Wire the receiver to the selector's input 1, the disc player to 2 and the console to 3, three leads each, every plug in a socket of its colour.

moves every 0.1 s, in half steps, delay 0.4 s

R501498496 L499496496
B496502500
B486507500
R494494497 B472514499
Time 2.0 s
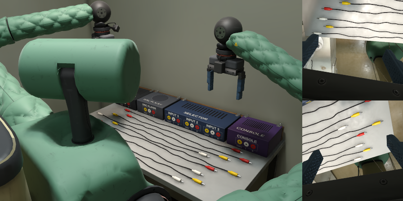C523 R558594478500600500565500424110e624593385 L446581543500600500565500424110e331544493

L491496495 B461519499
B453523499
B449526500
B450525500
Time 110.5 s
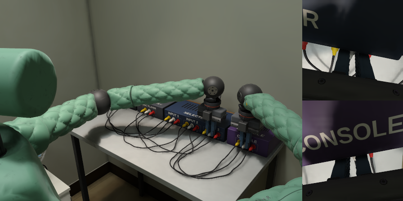C523 R584655487499600499575500434011e591600361 L555655512499600500575501434011e433619532

R498494500502500500514 L499496496500500500514
R498494498502500500506 L499496496500500500506
hold
R498496498
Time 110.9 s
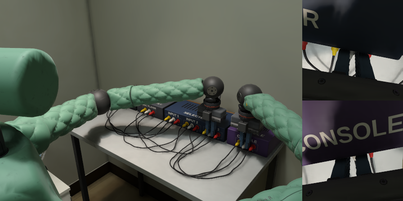C523 R584655487500600500575500434011e592600360 L555655512500600500575500434011e432619533

hold
L500498498
R497488496 L499488496
R491472489 L491472489
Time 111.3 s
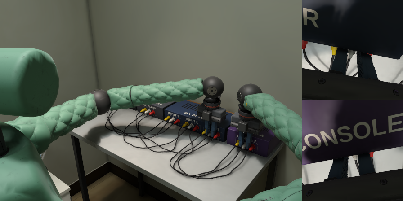C523 R584655487500600500575500434017e592600360 L555655512500600500575500434017e432619533

R488458484 L486456484e504484501
R486450482 L486450482
R488454484 L488454484
R491472489 L491472489
R495486493 L497484494
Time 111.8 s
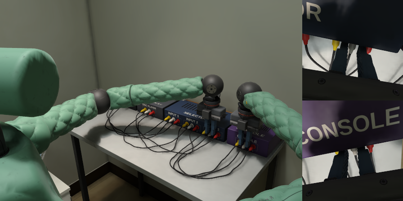C523 R582652486500600501575500434017e592598359 L554652510500600500575500434017e432618533

hold
hold
L498496498
hold
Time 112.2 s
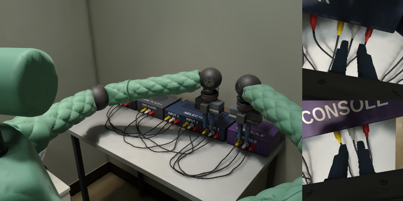C523 R580644483500600501575500434017e593595357 L552644508500600500575500434017e431614534

hold
hold
L501496496
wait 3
R494478481500500500540 L483478492500500500540e500484502
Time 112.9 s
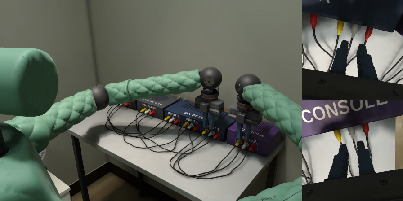C523 R580644483500600501575500434017e593594357 L552644508500600500575500434017e431614534

R491460462500500500540 L464458483500500500540e483456510
R486440440500500500540 L445438477500500500540e466456514
R483432427500500500540 L433434473500500500540e458452515
R485436429500500500522e507494475 L435436475e456444514
R488450442e507482463 L446448481e466460510
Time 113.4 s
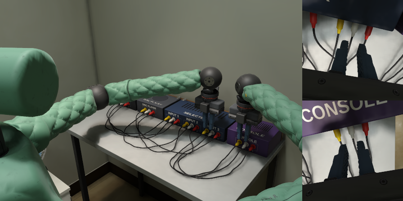C523 R580643482500600500575500434017e593594355 L551643507499600500575500434017e430612534

R493466461 L463464489e483484504
R497480475 L477480493e494494501
R497492490 Le500502500
R499494496 L498494498
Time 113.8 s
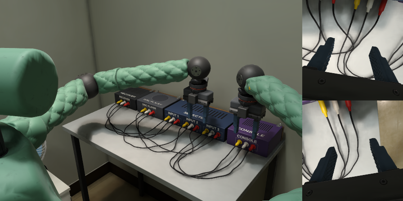C523 R577630469501600500575500434057e596589344 L538630502500600500575500434060e419600538

hold
L499494496
hold
hold
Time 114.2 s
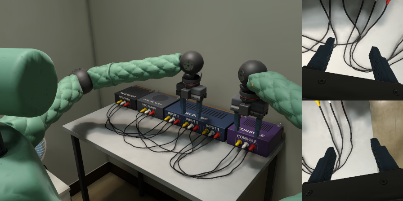C523 R576626463500600501575500434060e597586339 L532626501500600500575500434060e415596539

hold
hold
hold
hold
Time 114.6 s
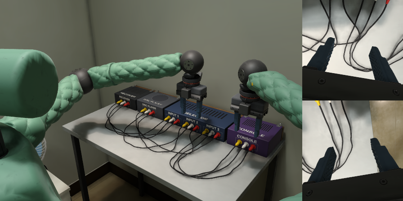C523 R576625463500600500575500434060e597585339 L532625501500600500575500434060e415596538

hold
hold
hold
hold
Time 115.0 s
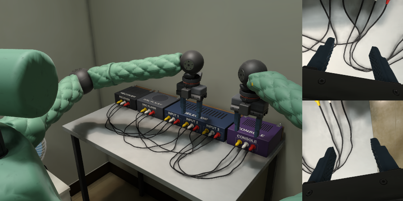C523 R576626463500600500575500434060e597585339 L532625501500600500575500434060e415596538

hold
hold
hold
hold
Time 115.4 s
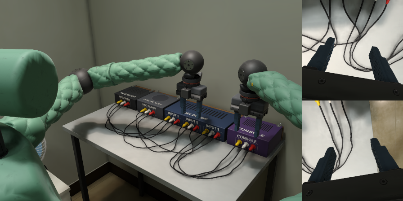C523 R576625463500600500575500434060e597585339 L532625501500600500575500434060e415596538

done
